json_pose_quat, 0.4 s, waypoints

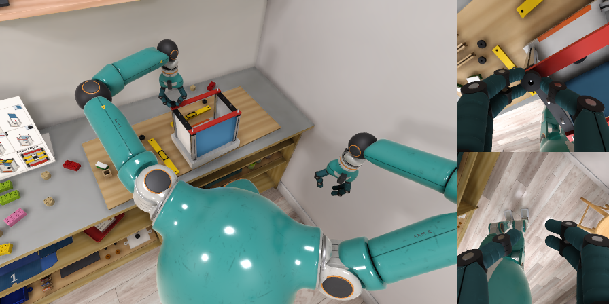R 298 -242 263, 3 1 -100, -6 -100 -1, 31, tips 0 -25 145, 12 23 147, -12 23 147. L 469 416 264, -1 0 -100, 31 -95 0, 16, tips 0 16 145, 12 -18 146, -12 -15 145. Base. Camera -240 -3 1001, 59 13 -79, 32 -94 8
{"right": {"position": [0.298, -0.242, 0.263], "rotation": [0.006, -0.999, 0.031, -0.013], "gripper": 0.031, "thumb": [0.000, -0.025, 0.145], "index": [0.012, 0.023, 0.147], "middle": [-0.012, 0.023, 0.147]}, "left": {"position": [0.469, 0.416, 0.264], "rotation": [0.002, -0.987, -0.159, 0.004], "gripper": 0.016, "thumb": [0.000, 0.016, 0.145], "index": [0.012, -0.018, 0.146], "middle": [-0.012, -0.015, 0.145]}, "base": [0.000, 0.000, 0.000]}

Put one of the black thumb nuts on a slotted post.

{"right": {"position": [0.298, -0.242, 0.264], "gripper": 0.030, "thumb": [0.000, -0.024, 0.145], "index": [0.012, 0.023, 0.146], "middle": [-0.012, 0.023, 0.146]}, "left": {"position": [0.468, 0.417, 0.262], "rotation": [0.004, -0.952, 0.305, 0.002], "gripper": 0.001, "thumb": [0.000, -0.001, 0.138], "index": [0.012, -0.003, 0.141], "middle": [-0.012, -0.004, 0.141]}}
